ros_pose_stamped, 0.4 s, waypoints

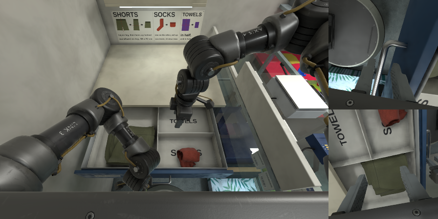R 423 -54 342, 0 14 -99, -100 -1 0, 56. L 220 94 90, 6 0 -100, 100 0 6, 27. Base. Head 0 55. Camera 123 0 827, 58 0 -81, 0 -100 0
right_pose: {position: {x: 0.4229, y: -0.0537, z: 0.3416}, orientation: {x: -0.708, y: 0.703, z: 0.050, w: 0.048}}
right_gripper: {position: 0.0560}
left_pose: {position: {x: 0.2197, y: 0.0945, z: 0.0898}, orientation: {x: 0.707, y: 0.706, z: 0.021, w: 0.023}}
left_gripper: {position: 0.0273}
base: {forward: 0.0000, left: 0.0000, turn_left: 0.000}
head: {pan: -0.001, tilt: 0.951}

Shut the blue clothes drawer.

right_pose: {position: {x: 0.4230, y: -0.0536, z: 0.3415}, orientation: {x: -0.708, y: 0.703, z: 0.050, w: 0.048}}
left_pose: {position: {x: 0.2227, y: 0.0930, z: 0.0441}, orientation: {x: 0.706, y: 0.705, z: 0.049, w: 0.049}}
base: {forward: 0.0001, left: 0.0000, turn_left: 0.000}
